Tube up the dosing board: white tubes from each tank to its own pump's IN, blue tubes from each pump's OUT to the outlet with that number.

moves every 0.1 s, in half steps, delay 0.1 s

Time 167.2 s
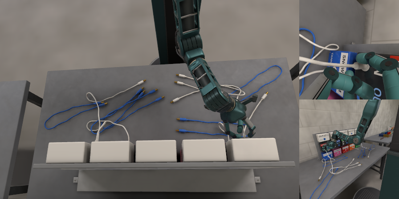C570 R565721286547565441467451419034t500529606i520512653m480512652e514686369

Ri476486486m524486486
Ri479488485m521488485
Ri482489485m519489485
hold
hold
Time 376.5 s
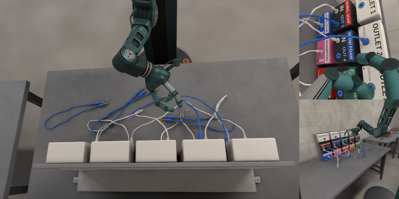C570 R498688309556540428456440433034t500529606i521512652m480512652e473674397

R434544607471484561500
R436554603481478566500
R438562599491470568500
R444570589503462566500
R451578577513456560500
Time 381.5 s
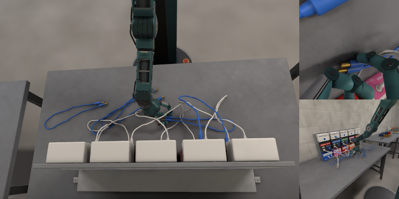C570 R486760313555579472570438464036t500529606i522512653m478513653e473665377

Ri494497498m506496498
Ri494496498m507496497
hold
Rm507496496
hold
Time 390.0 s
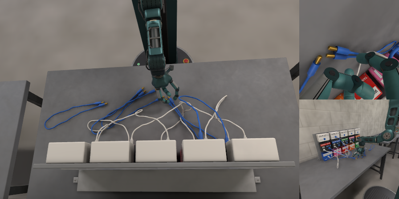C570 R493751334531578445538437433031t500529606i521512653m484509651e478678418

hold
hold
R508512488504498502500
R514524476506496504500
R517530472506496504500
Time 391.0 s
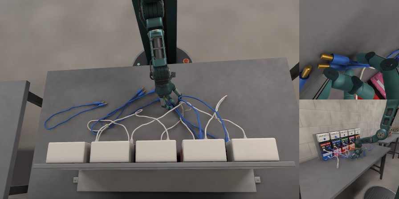C570 R496758329531581450542441431031t500529606i521512653m484509651e479677407

hold
hold
Ri490494500m507496502
R500500500m506497502
hold
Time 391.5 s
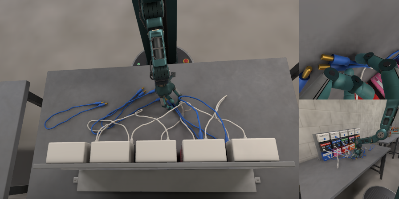C570 R496758329531581450542441431026t500529606i517510653m487508652e479677407

Rm502499500
hold
hold
hold
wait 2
R502502520500516500500
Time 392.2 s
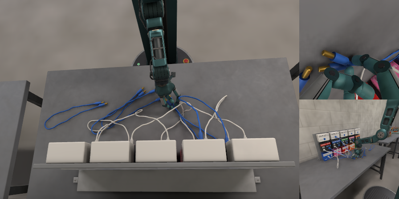C570 R496758329531581450542441431022t500529606i513507654m488507653e479677407

R507504540500534500500
R513506560500546500500
R517504566500548500500
R523504568500544500500
R529502565500540500500m502499499
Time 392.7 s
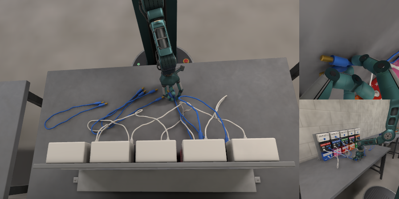C570 R499759343511581442516441421022t500529606i512507653m488507654e478678421

R533502559500538500500i498499499m503498498
R535500553500538500500
R539500545500538500500i496498498
R543500537500538498500m502499499
R551502529502538498500i498499499
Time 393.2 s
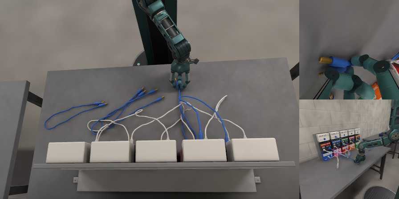C570 R508759356491580441489440420021t500529606i511507653m488507653e475678425

R558504523502538498500
R564506519502540498500i499500500
R570508519502542498500i499499500m504498499
R572506519502540498500m507496497
R574500519502538500500m511494495
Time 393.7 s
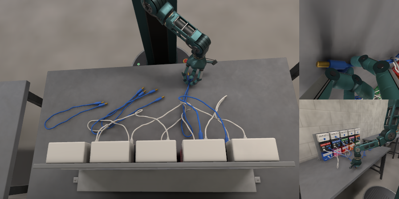C570 R522759361473580447463441428023t500529606i510506652m485509654e482678418

R572490515500536502500m515492493
R570480509496532504500m513492493
R566472505494528506500m503498498
R560472503494524506500m499500499
R550490501498518500500i499499499m497502500
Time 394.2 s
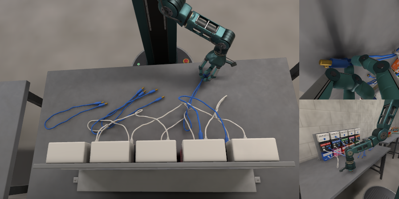C570 R540754364455577455447436445019t500529606i512507653m492505652e503673408

R540512497502514496500m498501501
R526526496506510492500
R516528494506506490500
R504526500
Rm509495498
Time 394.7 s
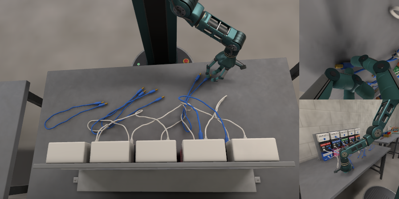C570 R547756363455580460440440448024t500529606i511506652m483510654e512669403

Rm515491496
hold
R496522504
R496506502
R498490498
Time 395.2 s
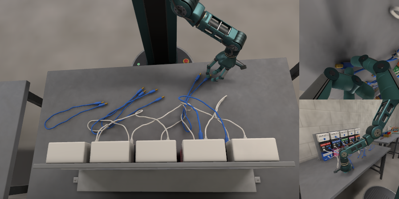C570 R547756363454580461440439448022t500529606i511506652m486508654e512669403

R498486494m509495497
R500488496
hold
hold
Ri509505500m494504501
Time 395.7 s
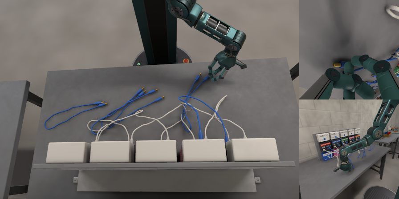C570 R547754363456581461439441447013t500529606i511507653m498501651e509671404

Rm487507501
Rm487508501
Rm487508501
hold
Rm495503501
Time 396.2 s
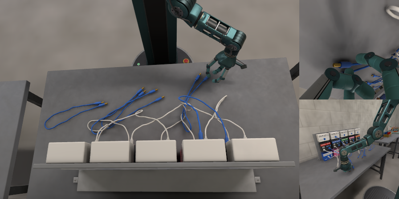C570 R547754363456581461439441447032t500529606i520512653m482511652e509670404

hold
R500500500
hold
hold
R500484502502500500500
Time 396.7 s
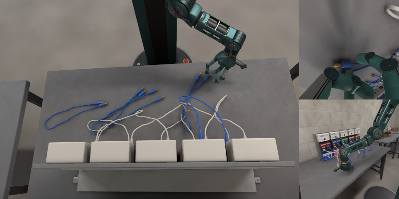C570 R547754363456581461439441447034t500529606i520512653m480512652e508671404

R500466500500500500500
R494450488494492500500
R486446474486478502500
R473460453476460508500
R463480437468448511500
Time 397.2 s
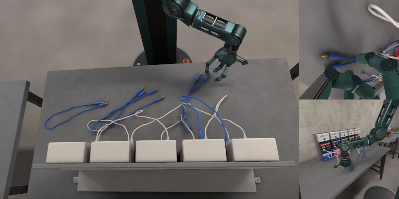C570 R545743357461576448448435444034t500529606i520512653m480512652e501674408

R461500435466444515500
R465512439470448517500
R471516447474454518500
R475514456480462518500
R481512468484470514500
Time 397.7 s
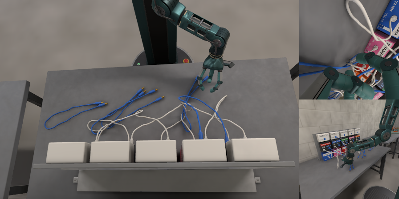C570 R537744343480557420480418446034t500529606i520512653m480512652e493676412

R486510478488476510500
R492506488494486506500
hold
hold
hold
R490500492492510502500
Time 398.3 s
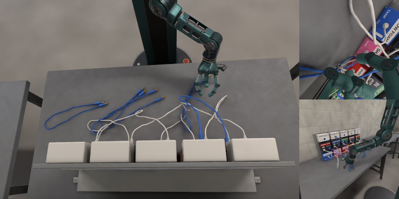C570 R535746338488550414493414450034t500529606i520512653m480512652e490677413

R480502482484518504500
R476504478482522506500
R476504478482524506500
R474504478482524506500
R476502480482522504500
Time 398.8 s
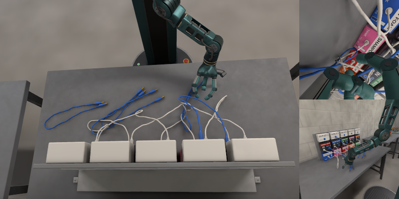C570 R529746334472538412489407464034t500529606i520512653m480512652e497675409

R486500486488514502500
hold
hold
hold
R506502510506492500500
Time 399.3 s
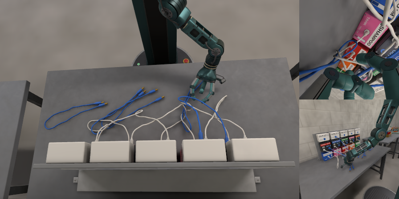C570 R527746331464531412488405471034t500529606i520512653m480512652e500674407

R514502520510484498500
R519500532514476496500
R523496540518472494500
R525488548522468494500
R525482552526466496500
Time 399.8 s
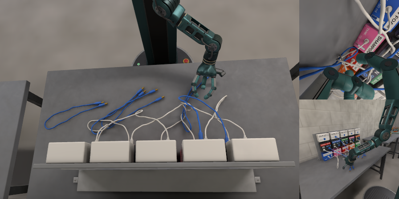C570 R532746338481542411492409459034t500529606i520512653m480512652e489677414

R521476558532462499500
R519472562534458499500
R517472564534450501500
R515472560534444501500
R511476552528440501500
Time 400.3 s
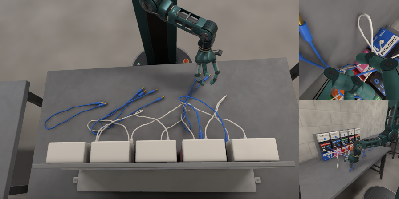C570 R538740355513566426512425435034t500529606i520512653m480512652e477678422

R509482542522440500500
R505488534516440500500
R502492526512442498500
R498496520508442498500
R494498514506442498500
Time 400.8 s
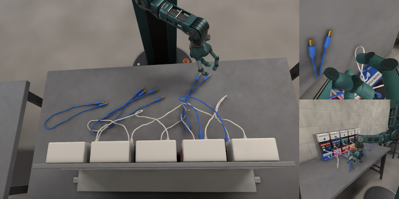C570 R540736365543576452543436437034t500529606i520512653m480512652e473678425

R492500510504442500500
R490504504500444498500
R490506500498444498500
R488508496498442498500
R486510494496442500500
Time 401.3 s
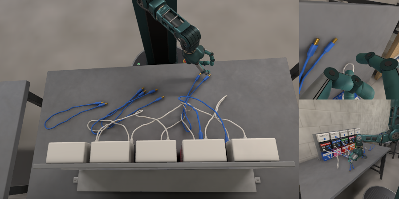C570 R538737368563576484569436468034t500529606i520512653m480512652e476678424

R482512490496442500500
R482514488494440500500
R480514486494438500500
R478516486494436500500
R478516484494434500500
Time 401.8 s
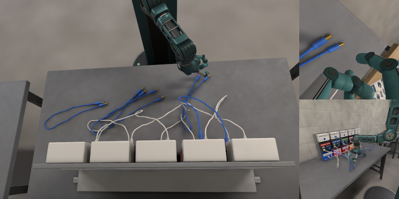C570 R533740366563576516575435510034t500529606i520512653m480512652e481678415

R480518484494436500500
R480516486494440500500
R482514488494448500500
R484512490494456500500
R488510492496464502500
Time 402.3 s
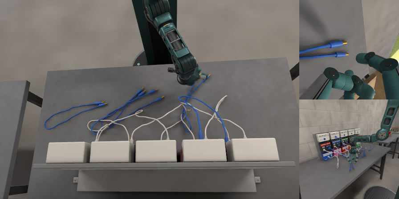C570 R528745362548577542559436549034t500529606i520512653m480512652e485676406

R492508494498472502500
R496504498498484500500
R498502498
hold
hold
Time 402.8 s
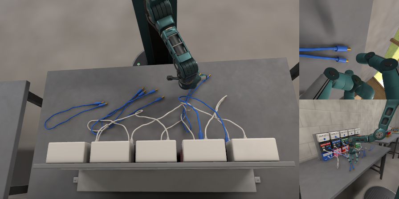C570 R526746361541578548550437560034t500529606i520512653m480512652e486676403

R504514502498492502500
R508530504498482502500
R506540500500484502500
R502542496500492500500
R500540496
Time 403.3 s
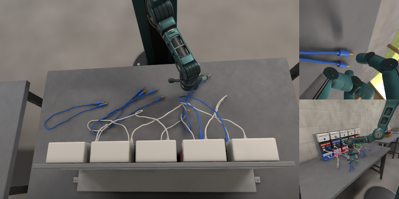C570 R527752362535578551545438564034t500529606i520512653m480512652e488674399

R500534500
R500526502
R500520502
hold
hold
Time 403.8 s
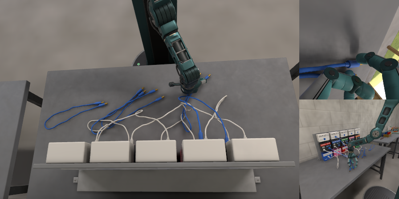C570 R527759362535578552544438564034t500529606i520512653m480512652e489674397

hold
hold
Ri491495500m509495500
Ri482489494m518490494
Ri481489493m519489493
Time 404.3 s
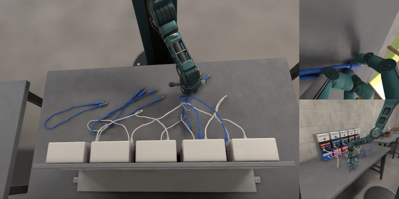C570 R527759362535578551544438565024t500529606i514508653m487508652e489674397

Ri479488488m520488489
Ri478487486m521488487
Rm521488486
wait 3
R500488500
R500470498
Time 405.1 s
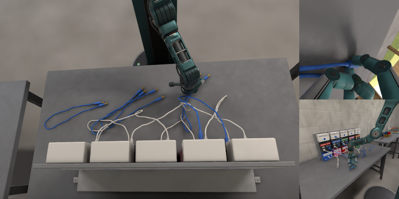C570 R527759362535578551544438565021t500529606i512507652m489506652e489674397

R500444498
R500428500
R500432502
R500448502
R500470500
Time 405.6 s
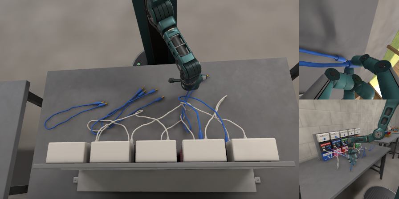C570 R527746362535579551544438565021t500529606i512507652m489506652e487675402

hold
hold
hold
R476498500500514500500
R452496499502530502500
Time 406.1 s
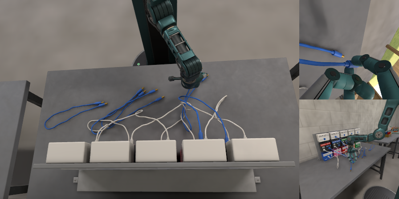C570 R527742361536578551545438564021t500529606i512507652m489506652e486676403

R428494503502548502500
R416490506502558502500
R410484512502564502500
R414480516502568502500
R420476519500570504500
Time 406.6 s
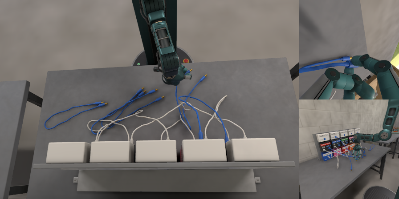C570 R508739362554578530570438536021t500529606i512507652m489506652e478678418

R426474519500570504500
R432472515500570502500
R438470511500570500500
R442468505500570500500
R444466499500570502500
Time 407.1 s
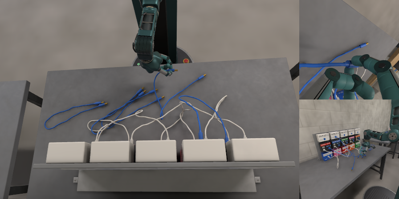C570 R490732365561579492578438487020t500529606i512507652m489506652e481677433

R444466489498570502500
R442464479496570500500
R441464465494568498500
R441464449492568498500
R447464425492564496500
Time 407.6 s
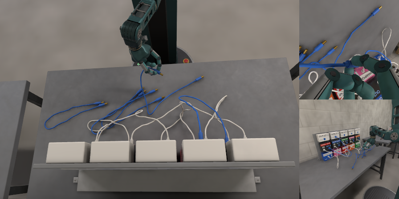C570 R474723359544577455555437446021t500529606i512507652m489506652e484676434

R456464403492560492500
R470468385494552488500
R480474378496546486500
R492480374500538486500
R500488376506534488500
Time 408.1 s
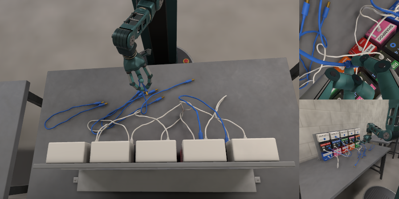C570 R465715334525572436522431431020t500529606i512507652m489506652e477678419

R508496382510528488500
R512502390514524490500
R514510406516520492500
R515516420516518492500
R515520436512514494500
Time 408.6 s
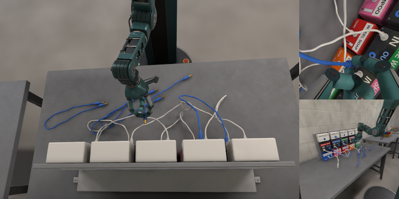C570 R467715303516578439496439421021t500529606i512507652m489506652e471670386

R517518444508508496500
R517516454506504498500
R515512460
R511510468
R510506476
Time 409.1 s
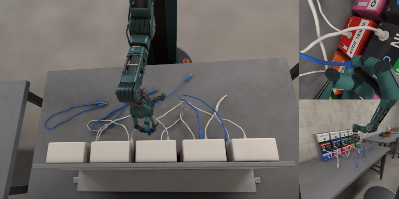C570 R471719291514581443490444418020t500529606i512507652m489506652e471664375

R506504488
hold
hold
R500498500
hold
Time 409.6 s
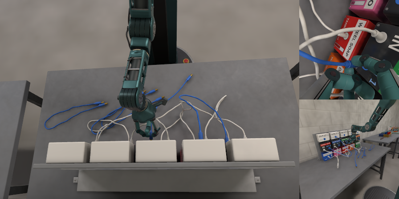C570 R472720288514581443490444418021t500529606i512507652m489506652e471662372

R498498498496500500500
R498498496488496500500
R498498496486496500500
R500500494
R500498490
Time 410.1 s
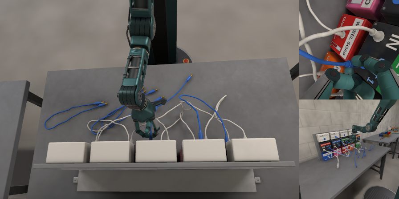C570 R472720287515576437491438422020t500529606i512507652m489506652e471664374

R500500490
R500500490
R500500490
R500500492
R500500492
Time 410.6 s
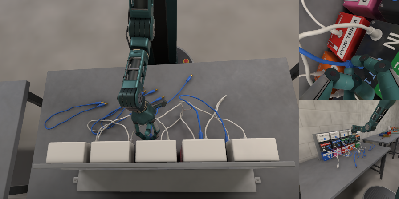C570 R472720284515576437491438422021t500529606i512507652m489506652e471662372

R500500492
hold
hold
hold
hold
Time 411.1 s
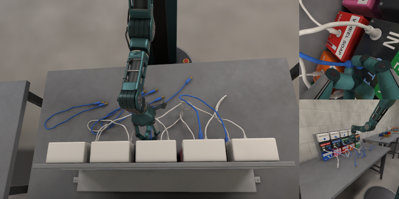C570 R472720283515576437491438422020t500529606i512507652m489506652e471661371

R500498494
R500500488
R500500482
R500500484
R500498490
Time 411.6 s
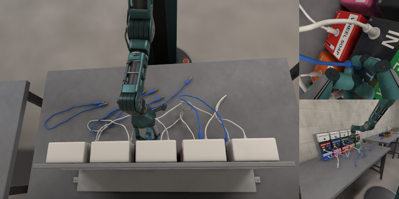C570 R472720281515577438491438422020t500529606i512507652m489506652e471659368

R500498492498500500500
hold
hold
Ri497498497m503498497
Ri512507498m488507498
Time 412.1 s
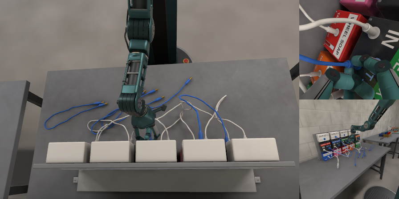C570 R472720281516577438491438422021t500529606i512507652m489506652e471659368

hold
Ri513508499m488507498
Ri504502502m494503502
Ri499499502m500500503
Ri496498502
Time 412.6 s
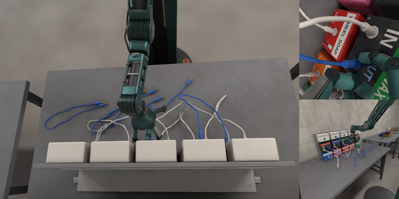C570 R472720279516576437491438422040t500529606i524514651m476514650e471659367

hold
Rm502499501
hold
hold
R500502512
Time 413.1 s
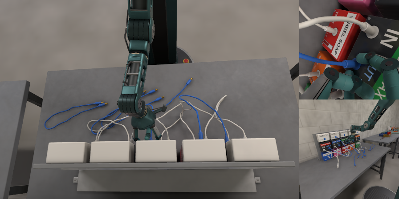C570 R472720280515576437491438422035t500529606i521512652m479512653e471659367

R502504524
R501508532
R501506528
R500504518
R500502506
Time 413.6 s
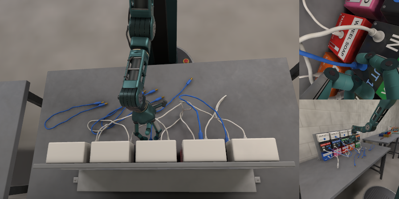C570 R472721286515576437491438422035t500529606i521512652m479512653e471663373

hold
hold
hold
Ri491495500m508495499
Ri479488490m522487489
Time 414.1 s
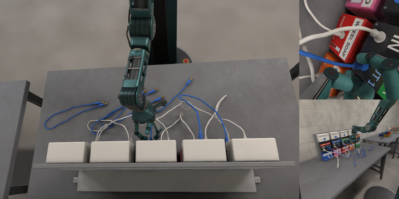C570 R472721286516576437491438422034t500529606i520512652m480512653e471663374

Ri476486486m524486486
Ri479488484m521488484
Ri481489485m519489485
hold
hold
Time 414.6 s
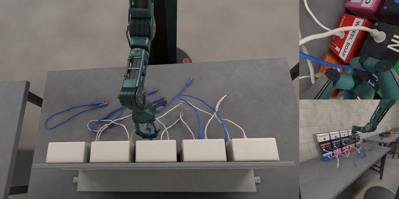C570 R472721286515576437491438422016t500529606i509505648m491505648e471663374

hold
hold
R500500490
R500500480
R501498472
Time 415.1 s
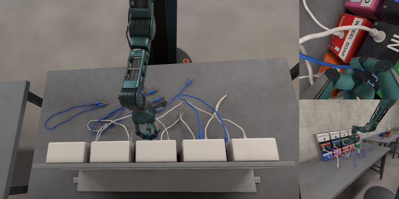C570 R472722284516577438491438422016t500529606i508505648m491505647e471662372

R499498468i481489485m520489485
R499496458i479488482m521488482
R499496450
hold
R499494454
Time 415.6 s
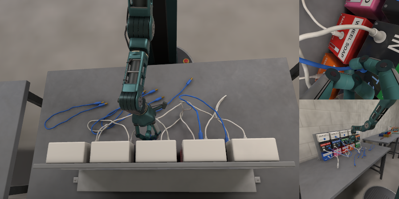C570 R472722284516578439491440421016t500529606i508505645m492505645e471659368

hold
hold
R499492468
R498492480
R498492492
